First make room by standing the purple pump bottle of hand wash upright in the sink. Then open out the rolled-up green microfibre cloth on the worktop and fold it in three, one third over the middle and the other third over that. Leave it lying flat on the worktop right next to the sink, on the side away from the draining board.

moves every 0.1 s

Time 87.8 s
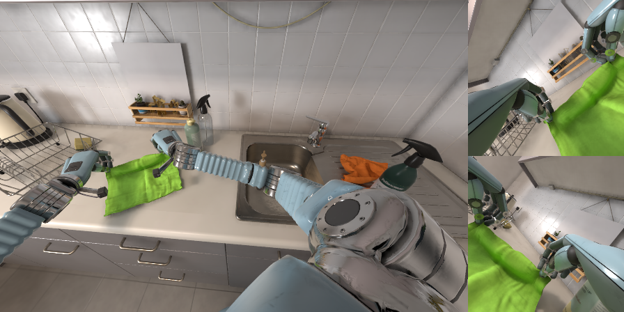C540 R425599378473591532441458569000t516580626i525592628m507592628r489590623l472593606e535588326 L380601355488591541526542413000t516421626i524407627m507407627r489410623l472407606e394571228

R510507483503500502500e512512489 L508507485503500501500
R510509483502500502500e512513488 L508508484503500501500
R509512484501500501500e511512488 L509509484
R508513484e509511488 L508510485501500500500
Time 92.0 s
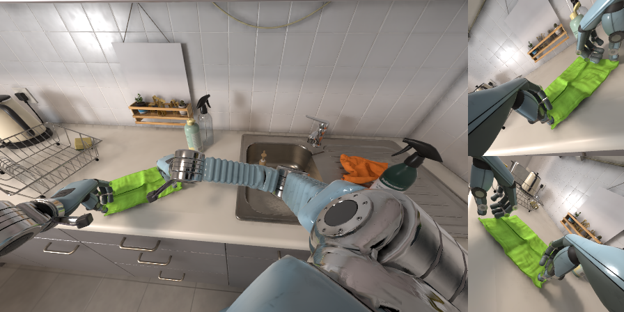C540 R444605343499600501435499576017t516572628i525605627m507606627r489607623l472610606e539588326 L399605319500600502528502404016t516427627i525394627m507394627r489393623l472390606e384555210

Rt500500499 L502503497t500501500
hold
hold
R500500499 L501500500
R501507498501500501500 L501507500501500500500
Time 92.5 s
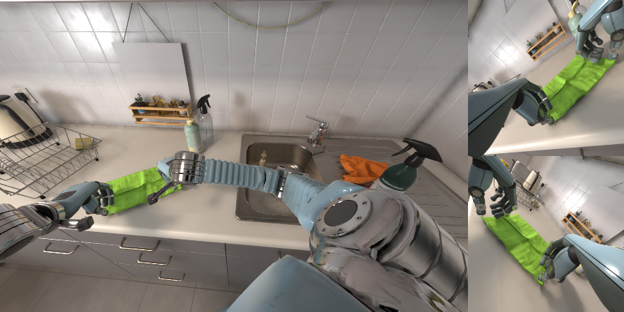C540 R444606341500600500435500576018t516572626i525606627m507607627r489607623l472610606e539588325 L400606318500600500528500404017t516428627i525394627m507394627r489393623l472390606e384555210

R501515497502501502500 L501515500502500501500
R500518497503501502500 L501518499503500501500
R500517497503500502500 L501515499503500501500
R500512498 L500510499502500501500
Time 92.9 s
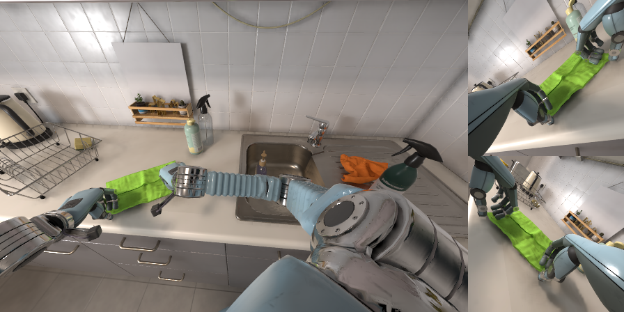C540 R444613340497600504435495576018t516572626i525606627m507607627r489607623l472610606e543592322 L400613318499600504528504404017t516428627i525394627m507394627r489393623l472390606e385561208

R501506499 L500505500
R501504500 L500503500
Rt500503500i500495500m500495500r500495500l500495500 L500503500t500497500i500504500m500505500r500505500l500505500
Rt500505500 Lt500494500i500505500
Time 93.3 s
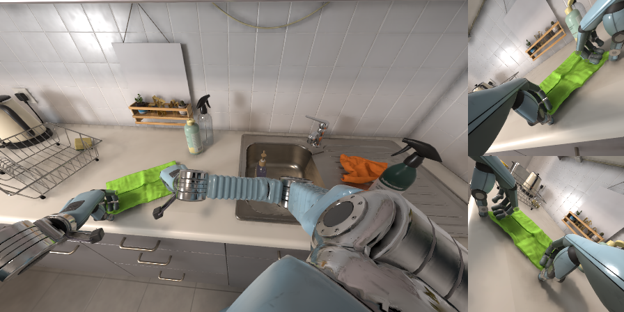C540 R444614340496600504435494576016t516572626i525605627m507606627r489606623l472609606e543593321 L400614318498600505528505404016t516428627i525395627m507395627r489394623l472391606e386562208

R500503501t500506500i500495500m500495500r500495500l500495500 Lt500494500m500505500r500505500l500505500
Rt500505500i500495500m500495500r500495500l500495500 Lt500498500i500505500m500505500r500505500l500505500
Rt500501500i500495500m500495500r500495500l500495500 Lt500501499i500505500m500505500r500505500l500505500
Rt500498500i500495500m500495500r500495500l500495500 Lt500496499m500505500r500505500l500505500
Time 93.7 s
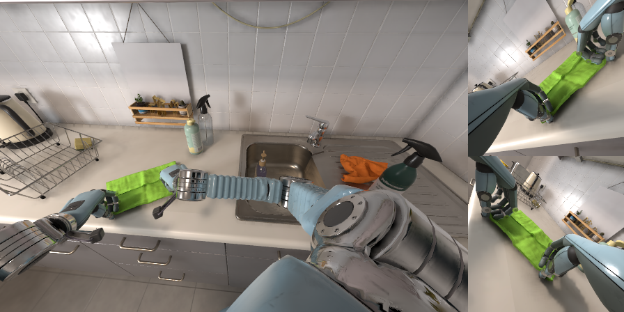C540 R444614340496600504435495576005t516577627i525598627m507599627r489599623l472602606e543593321 L400614318498600505528505404005t516423627i525401627m507402627r489401623l472398606e386562208

Ri500495500m500495500r500495500l500495500 Lt500499499i500504500m500505500r500505500l500505500
Rt500499500i500495500m500495500r500495500l500495500 Lt500497500i500504500m500505500r500505500l500505500
Rt500505499i500495500m500495500r500495500l500495500 L500503499t500501500i500504500m500505500r500505500l500505500
Ri500495500m500494500r500495500l500496500 Lt500495499i500504500m500505500r500505500l500505500
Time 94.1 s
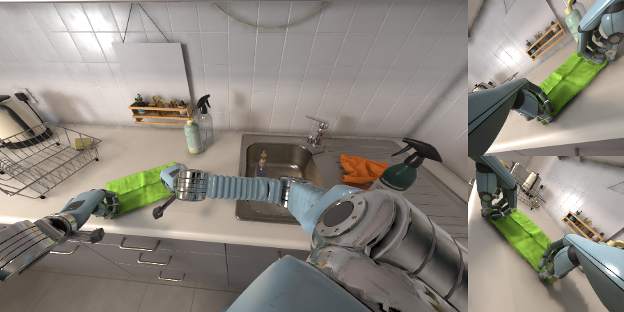C540 R444614340496600504435494576001t516576626i525593627m507594627r489593623l472596606e543593321 L400614318498600505528506404001t516423627i525406627m507406628r489407623l472404606e386562208

Rt500503500 Lt500498499i500505500m500501499
Rt500494501i499498500m499498500 L500504499t500495498i500501500m499502499
Rt501502498i498494499m499495499 Lt501489497i499504499m499504499
Rt501512495i497491497m499494498 Lt501484494i498506497m499506498
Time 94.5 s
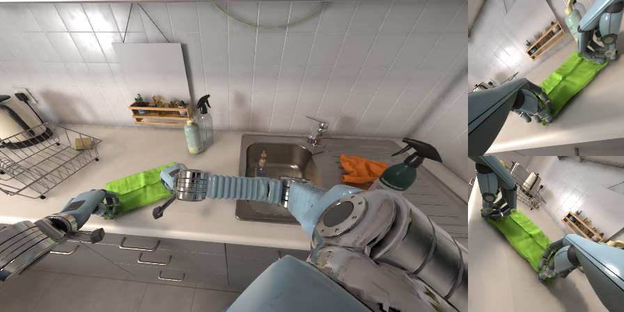C540 R444614340496600504435494576000t516574627i525590627m506591627r489590623l472593606e543593321 L400614318498600505528506404000t516422626i525407627m506407627r489410623l472408606e386563208

R501504500t501517494i498491497m500494498 Lt502480492i497511497m500509498
Ri498492497
hold
hold
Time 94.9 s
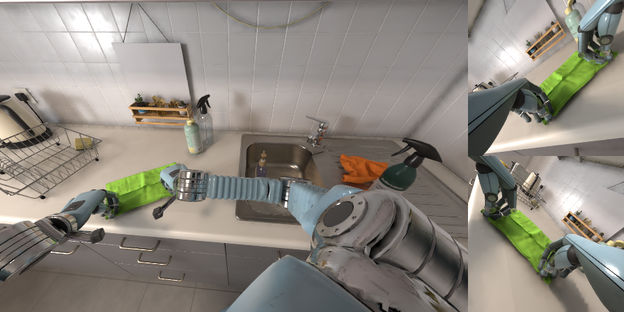C540 R444614340496600504435494576000t516580625i525589627m507587626r489590623l472593606e543593321 L400614318498600505528506404000t516420625i524408627m508408627r489410623l472408606e386563208

hold
R500500500500500500500i497493497m499498499r500501500
Rt501506498i498499499m499502500r500504500l500503500
Rt501501500i500508500m500508500r500510500l500509500
Rt501494502i501513501m501513501r500513500l500512500
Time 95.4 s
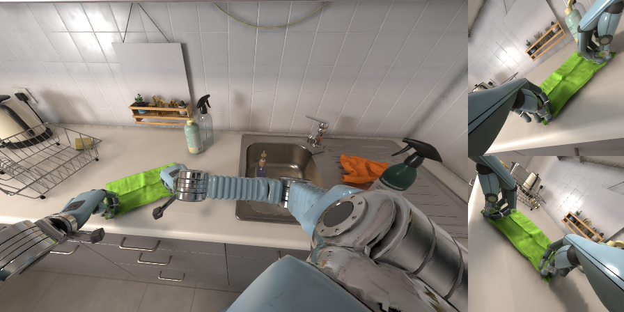C540 R444614340496600504435494576000t516582624i524592627m506591626r489594623l472596606e543593321 L400614318498600505528506404000t516420625i524408627m508408627r489410623l472408606e386563208

Rt500491503i500513500m500511501l500510500
Rt500492502i500510500m500509501
Rt500494502i499515500m499513500r500509500l500509500
R500497500t500493501i499514500m499514500r500509500l500509500
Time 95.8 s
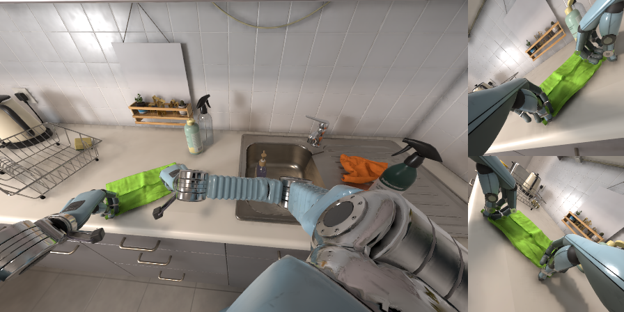C540 R444614340496600504435494576019t516573627i525610627m506607627r489607623l472610607e543593321 L400614318498600505528506404000t516420625i524408627m508408627r489410623l472408606e386563208

R500493501t500493500i499512500m499513500
R499491503t500495499i500502500m500504500
R497492505501500500500t500496499i501496500m501498500
R495495507502500501500t500499499i501494500m501496500
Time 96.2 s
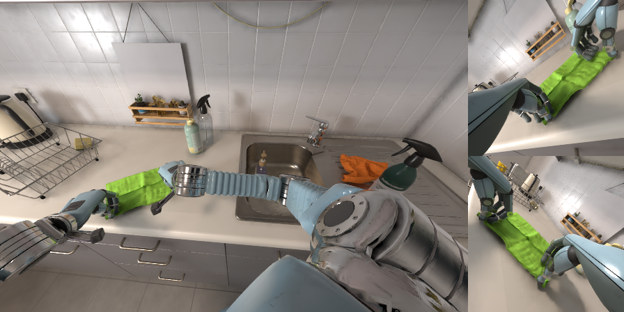C540 R443611342496600505435493576032t516565628i525614627m506614627r489612623l472615606e542592322 L400614318498600505528506404000t516420625i524408627m508408627r489410623l472408606e386563208

R495499507t500501498
R497500504t500501499
R499500502m500499500
hold
hold
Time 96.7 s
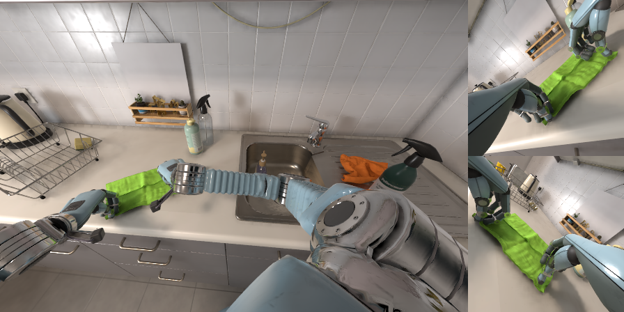C540 R442611343495600506435492576028t516566626i525612627m507611627r489612623l472615606e541591323 L400614318498600505528506404000t516420625i524408627m508408627r489410623l472408606e386563208

hold
R500504500
R498510502501500501500
R498511502
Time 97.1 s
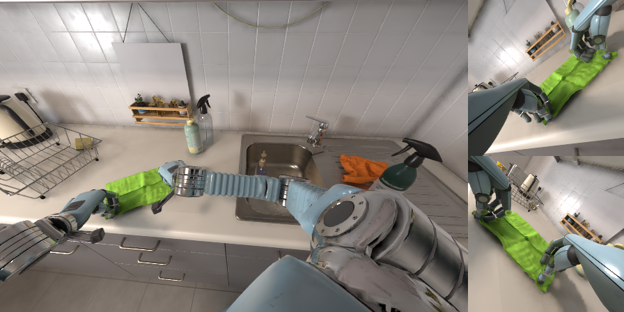C540 R442614344494600507435491576028t516566626i525612627m507611627r489612623l472615606e542592322 L400614318498600505528506404000t516420625i524408627m508408627r489410623l472408606e386562208

R499508501
R499506501
Rt500501500i500499500m500499500r500499500l500499500
Rt500505502i500495500m500495500r500495500l500495500
R500505500t500505500
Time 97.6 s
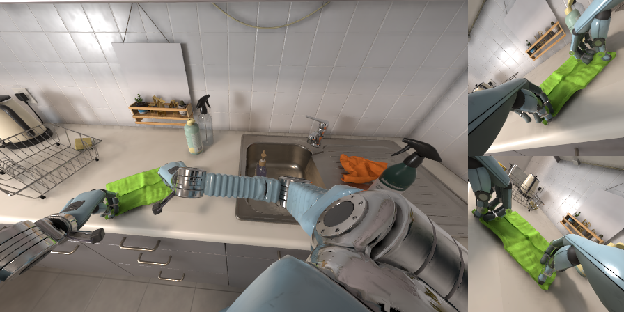C540 R441614344494600507435491576026t516567627i525610627m507610627r489611623l472613606e542593322 L400614318498600505528506404000t516420625i524408627m508408627r489410623l472408606e386563208

Rt501507499i500495500m500495500r500495500l500495500
R500505501i500495500m500495500r500495500l500495500
Ri500495500m500495500r500495500l500495500
Ri500495500m500495500r500495500l501495500
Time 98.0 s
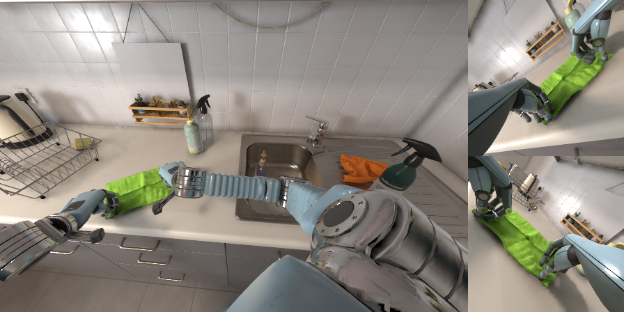C540 R441614344494600507435491576012t516575627i525604627m507603627r489604623l472606606e542593321 L400614318498600505528506404000t516420625i524408627m508408627r489410623l472408606e386563208

Ri500495500m500495500r500495500l501495500
Rt500503500i500495500m500495500r500495500l500495500
Ri500495500m500495500r500495500l500495500
R500505500t500504500i500495500m500495500r500495500l500495500
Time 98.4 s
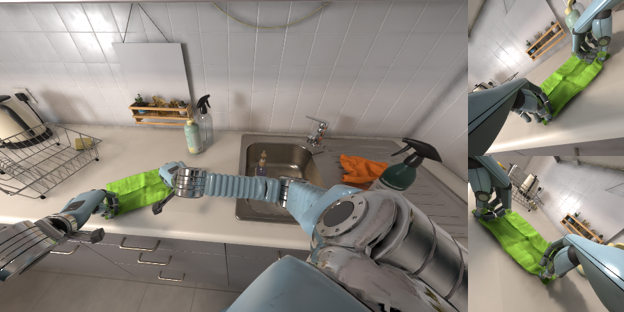C540 R441614344494600507435491576005t516577627i525598627m507598627r489599623l472601606e542593322 L400614318498600505528506404000t516420625i524408627m508408627r489410623l472408606e386563208

Rt500499500i500495500m500495500r500495500l500495500
Rt500501500i500494500m500494500r500495500l500495500
Ri499494499m500494499r500495500l500496500
Rt500506498i499497499m499497499
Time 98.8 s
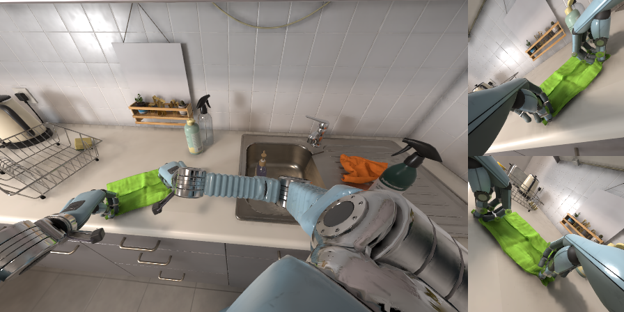C540 R441614345494600507435491576001t516576627i526594628m507594628r489592623l472594607e542593321 L400614318498600505528506404000t516420625i524408627m508408627r489410623l472408606e386563208

Rt501513496i498494498m499496498
R501505499t501518493i498491496m499494497
Rt502518493i498490496
hold
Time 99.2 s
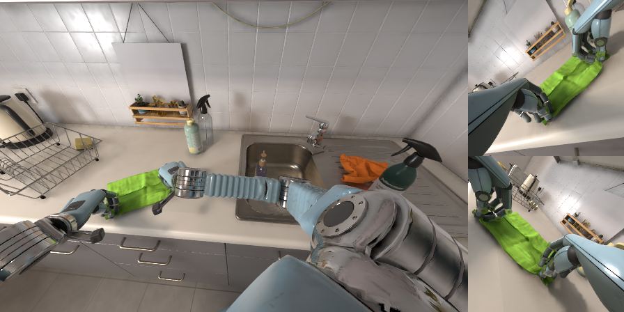C540 R441614344494600507435491576000t516579627i526594627m507596628r489590623l472593607e542593321 L400614318498600505528506404000t516420625i524408627m508408627r489410623l472408606e386563208

Ri497490497
Rm499492497
hold
R500502502499501499500 L499499501499501499500
R499498503498502498500 L498492504497503499500
R498494505497503497500 L496485508495504499500
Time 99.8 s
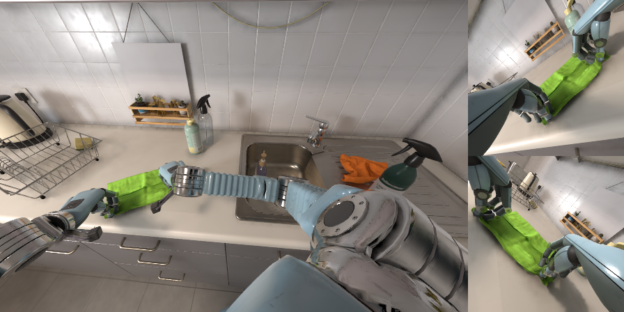C540 R441614345496600505436493577000t516579627i525594627m506596628r489590623l472593607e541592322 L400613319499600503526503404000t516420625i524408627m508408628r489410623l472408606e385560209

R497490506495503497500 L494480512494504499500
R496487509494503496500 L493481515494503498500
R495487511494503495500 L492484518493501498500
R494488513494502494500 L491487521493500498500
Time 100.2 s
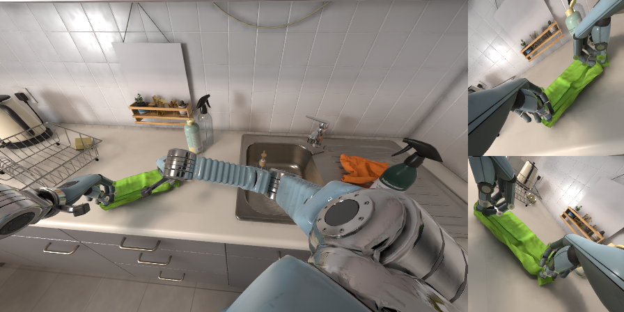C540 R440609348502600497440503580000t515579626i525594627m506596628r489590623l472593607e533589325 L397605325502600493522493403000t516419624i524408627m508408628r489410623l472408606e384551218

R493490514494501494500 L491489522493500499500
R493493516493500495500 L490493522492500499500
R492496517493500495500 L490496523492500498500
R492499517493500495500 L490501524493500498500
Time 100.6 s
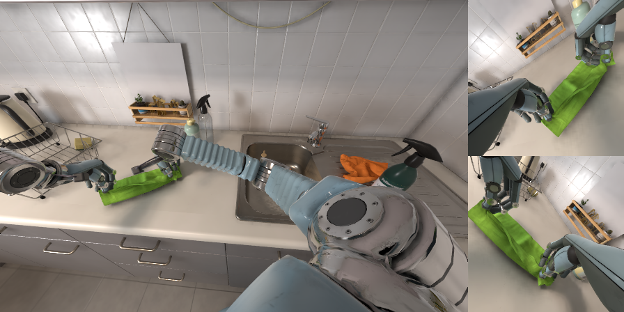C540 R437606354509599488441516579000t515579627i525594627m506596628r489590623l472593607e525583330 L393602333504598482521482404000t516419624i524408628m508408628r489410623l472408606e387547232

R492503516493500495500 L490506523493500499500
R493506514494500496500 L491511521493500500500
R494507513496500497500 L492514519495500500500
R496508511497500498500 L493515514497500500500
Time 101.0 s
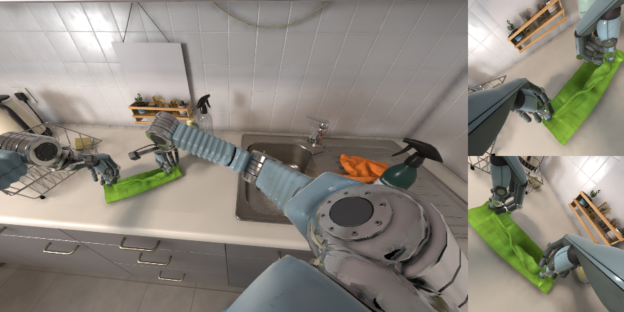C540 R434608361517596477443529577000t515579627i525594627m506596627r489590623l472593607e519579331 L389606343507595470520470407000t516419624i524408628m508408628r489410623l472408606e394547246

R497509507498500499500 L495515509
R498507504 L498511504
R500503501 L499505501
hold
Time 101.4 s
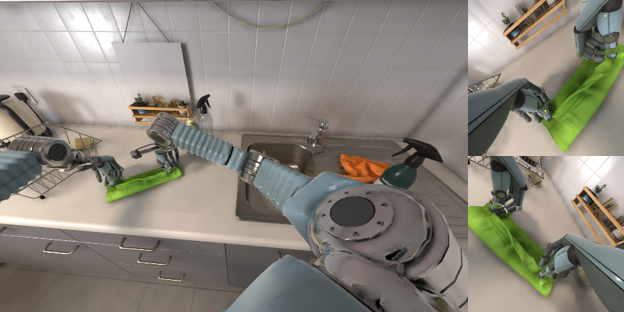C540 R433611363518595475443531576000t515579627i525594627m506596627r489590623l472593607e517578331 L388611346507595470520469407000t516419624i524408628m508408628r489410623l472408606e397549250

hold
R500500500 Lt501485495
Rt502514495i498493498m500495499r500502500l500502500 Lt501489497i499507497m499504498r500497500l500497500
Rt501503499i500503500m501503500r500510500l499510500 Lt501498500i501497499m499495499r500489500l499490501
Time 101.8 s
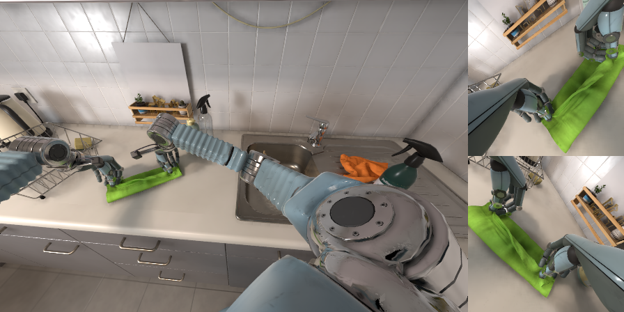C540 R433611363518595475443531576000t515578627i525594628m506596628r489591623l472594607e517578331 L388611346507595470520469407000t516419625i525407628m507407628r489409623l472406606e397549250

Rt501494500i500513500m501512500r500514500l499514501 Lt500510502i501485500m499488499r500483500l500482500
Rt501490500i500516500m500513500r500518500l498517500 Lt500514502i500483500m499487499l500484500
Rt501489500i500514499m500512499r500511500l501511499 Lt500515502i499485500m499486500r500489500l501489499
Rt500494500i500506500m500505500r500507499l501507499 Lt500507500i499494499m500492500l501495499
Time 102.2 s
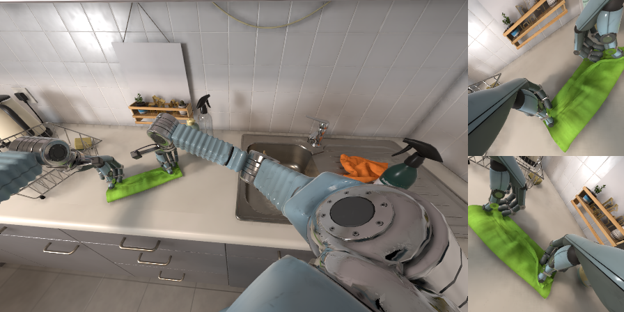C540 R433611363518595475443531576025t516569627i525611627m507610627r489609623l472612606e517578331 L388611346507595470520469407025t516432627i525390628m506392627r489391623l472388606e397549250

Ri500501500 Li500499500
Ll500499500
R500498500501500500500t500497498 L500498501501500500500t500501499
R499495502503500501500t500501498 L499494502503500501500t500498499e497495497
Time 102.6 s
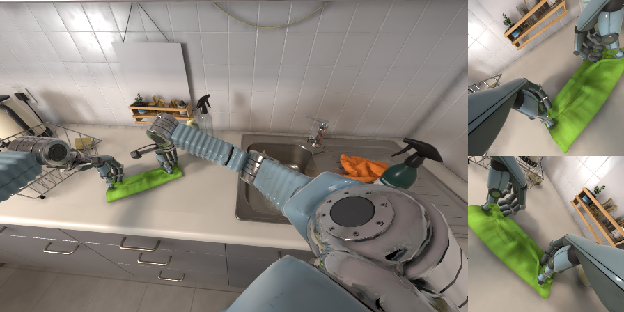C540 R433610363518595476443530577027t516566627i525610627m507611628r489611622l472614606e517578331 L388610346507595471520470407027t516434628i525390628m507390627r489390623l472386606e397549250

R498490504505500504500 L498490504506500501500t501498498
R498486506508500506500 L497485506509499502500
R499483506509500506500 L498483505511499503500
R499481503509500506500 L499481502511500502500
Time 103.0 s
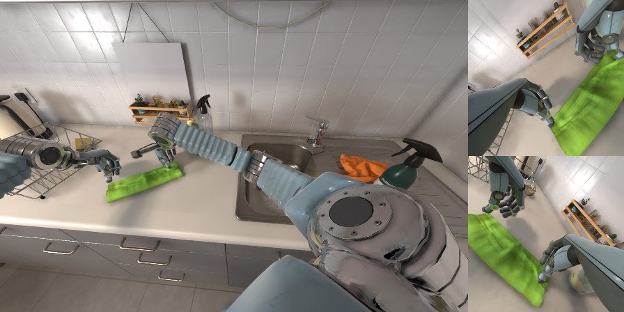C540 R432604366510599488441516579026t516568626i525610627m507611628r489611622l472614606e520579331 L386604349503599485522484404026t517432626i525390628m507390627r489390623l472386606e394548245

R500483500507500505500 L500484499509500501500
R501488499505500504500 L500488499506500501500
R501494500503500503500 L501493500504500501500
R500498500501500501500
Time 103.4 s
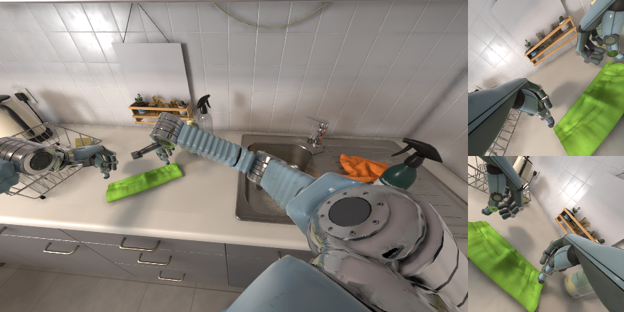C540 R431600366504600495441507580026t516568626i525610627m507611628r489611622l472614606e523579331 L386600349501600493522493403026t517432626i525390628m507390627r489390623l472386606e391548240

hold
hold
Rt500498501i500501500m500501500r500502500l500502500 L499499498
R498499498500497500500t500486502i500513500m500513500r500514500l501511499 L495497494
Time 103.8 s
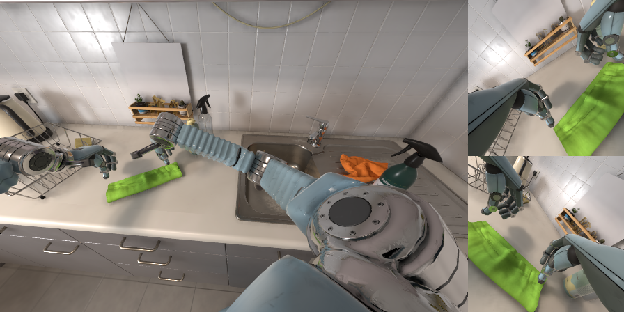C540 R431600366504600495440507580028t516567627i525611627m507611628r489612622l472615606e522579331 L386599349501600493522493403026t517432626i525390628m507390627r489390623l472386606e391548240

R495499495501494501500t500483502i500517500m500516500r500515501l500516500 L489495488501500500500
R491500492501490501500t500486501r500513500 L481492480503500501500
R487501489501486501500r500506500 L476489473504501501500
R485500488501485502500m500502500 L472486469504501500500
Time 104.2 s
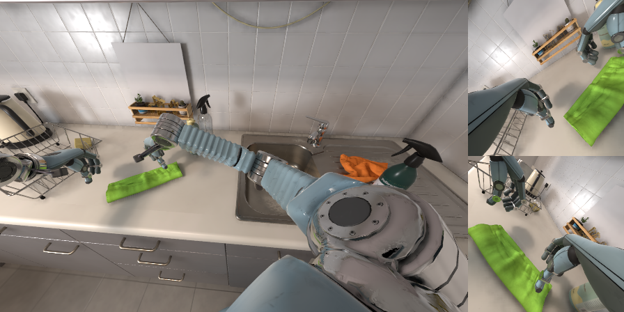C540 R426600363504600497427505568059t516551628i525627627m507626628r489627622l472630606e523579331 L377595340500600498522498402026t517432626i525390628m507390627r489390623l472386606e387547230

R485500488501484502500 L469486467504500500500e488491464
R485500488501483502500e502496503 L469486467504500501500
R485500488500483502500 L470486468504500501500
R485500488500483502500 L472486469504500501500
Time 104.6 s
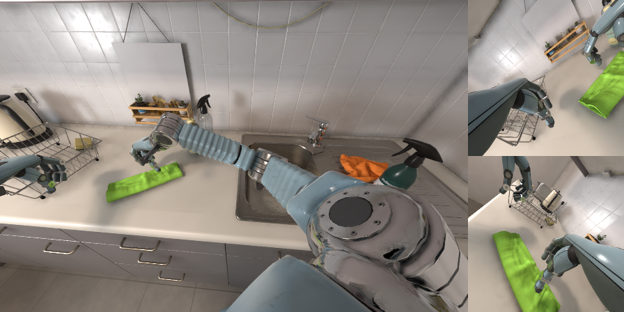C540 R419600357502600498412502547060t516551628i525627627m507627628r489628623l472630606e523578332 L363589325499600505522505402026t517432626i525390628m507390627r489390623l472386606e382544214

R485501488501483502500 L474489472503500501500
R485500488501484503500 L480491480502500500500
R487501489501485502500 L488494487501500500500
R490507492501488501500 L494497493
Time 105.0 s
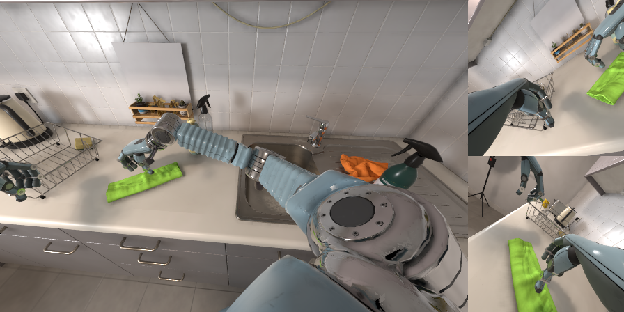C540 R413601353500600501403499524060t516551628i525627627m507627628r489628623l472630606e521576333 L356586317498600508521508403026t517432626i525390628m507390627r489390623l472386606e382542205

R493514495500492501500 L498499498500500500500
R497517497 L500500500
R500516499
R501509500
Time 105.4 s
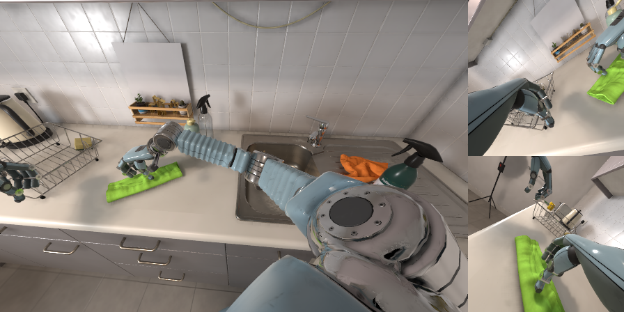C540 R412608352499600500402499520060t516551628i525627627m507627628r489628623l472630606e521579331 L355586317498600508521508403026t517432626i525390628m507390627r489390623l472386606e382542204

hold
hold
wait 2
R500504500
R500508500
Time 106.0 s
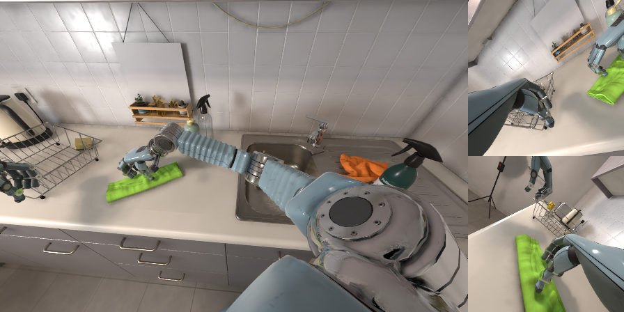C540 R412608352499600500402499520060t516551628i525627627m507627628r489628623l472630606e521579331 L355586317498600508521508403026t517432626i525390628m507390627r489390623l472386606e382542205

R500510500
R500508499
R500504499
R500501500
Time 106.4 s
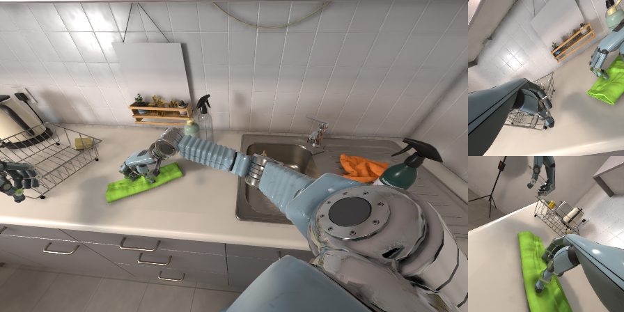C540 R412612351499600500402499520060t516551628i525627627m507627628r489628623l472630606e521581330 L355586317498600508521508403026t517432626i525390628m507390627r489390623l472386606e382542204

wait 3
R501500500
R501501500
R500502500
R501502500500499500500
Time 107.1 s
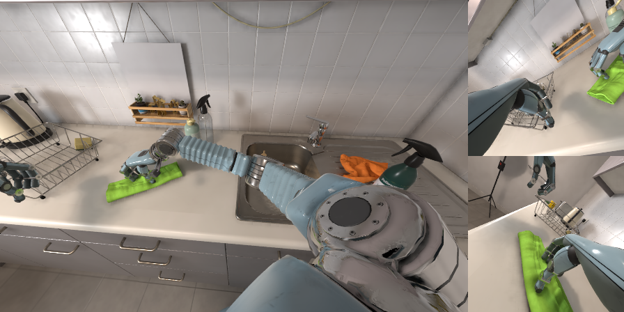C540 R412612351499600500402499520060t516551628i525627627m507627628r489628623l472630606e521581330 L355586317498600508521508403026t517432626i525390628m507390627r489390623l472386606e382542204

R508502499500497500500
R517502499500494500500
R527503498500489500500
R535503498500486500500
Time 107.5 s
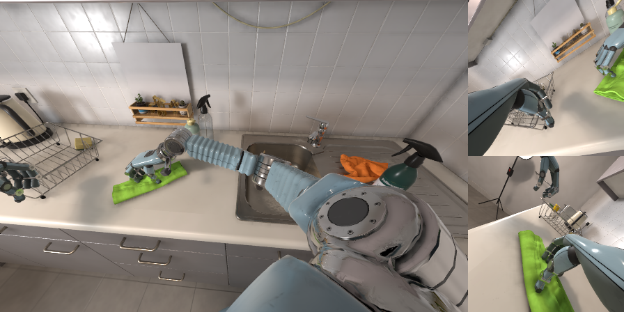C540 R416613351499600501401499513060t516551628i525628627m507627628r489628623l472630606e528580331 L355586317498600508521508403026t517432626i525390628m507390627r489390623l472386606e382542205

R538503498499485500500t500500499
R539503497499484500500i500499500
R539503497499483500500
R539503497500483499500
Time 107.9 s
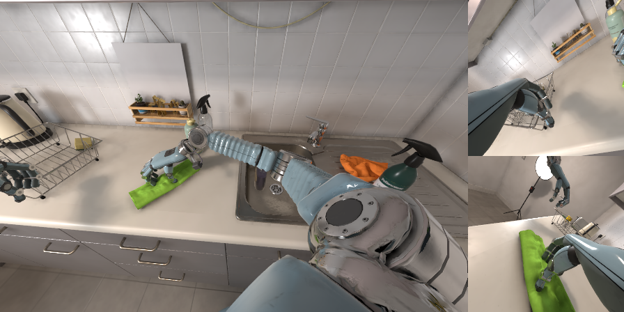C540 R435613350498600500401498486057t516553628i525627627m507627628r489628623l472630606e541578332 L355586317498600508521508403026t517432626i525390628m507390627r489390623l472386606e382542205

R539504498500483499500
R539504497499483499500t500496500
R540504497499484499500
R540504498499484499500
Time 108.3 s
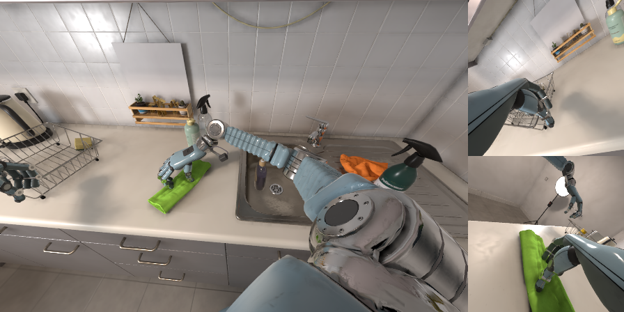C540 R449613349498600500407498465058t516552628i525627627m507627628r489628623l472630606e550576332 L355586317498600508521508403026t517432626i525390628m507390627r489390623l472386606e382542205

R540504497499483499500t500497499
R540504497499483499500
R539504497499484499500
R539504498499484499500
